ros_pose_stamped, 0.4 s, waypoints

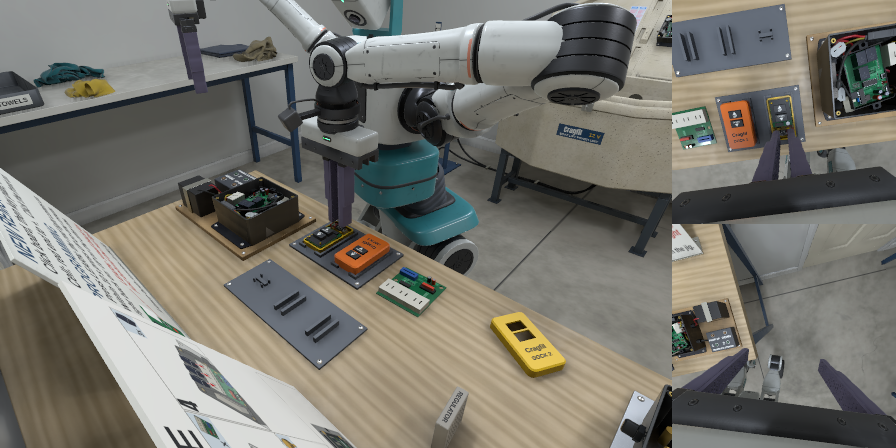R 440 -159 1104, 0 0 -100, 0 -100 0, 128. L 280 270 941, 0 0 -100, 36 -93 0, 14. Base. Camera 517 820 1319, -32 -77 -55, -92 40 -2
right_pose: {position: {x: 0.4397, y: -0.1586, z: 1.1037}, orientation: {x: -1.000, y: 0.000, z: 0.000, w: 0.000}}
right_gripper: {position: 0.1280}
left_pose: {position: {x: 0.2800, y: 0.2698, z: 0.9408}, orientation: {x: 0.983, y: 0.185, z: 0.000, w: 0.000}}
left_gripper: {position: 0.0142}
base: {forward: 0.0000, left: 0.0000, turn_left: 0.000}

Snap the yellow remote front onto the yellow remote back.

right_pose: {position: {x: 0.4400, y: -0.1587, z: 1.1030}, orientation: {x: -1.000, y: 0.000, z: 0.000, w: 0.000}}
left_pose: {position: {x: 0.2743, y: 0.2875, z: 0.9490}, orientation: {x: 0.976, y: 0.218, z: 0.000, w: 0.000}}
left_gripper: {position: 0.0542}
base: {forward: 0.0002, left: 0.0000, turn_left: 0.000}
